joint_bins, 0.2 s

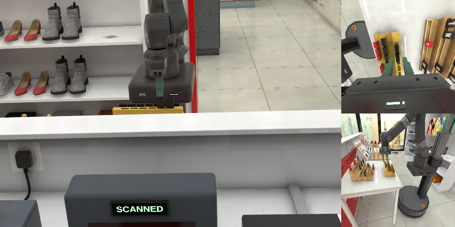R joints -15 30 99 0 51 -76, 485 46 164, 0 0 -100, 100 2 0, 26. Torso joints 475. Base. Camera 2020 252 751, -91 -10 -40, -9 99 -5

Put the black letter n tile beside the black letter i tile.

128 118 114 128 152 129 60 128 128 128 128
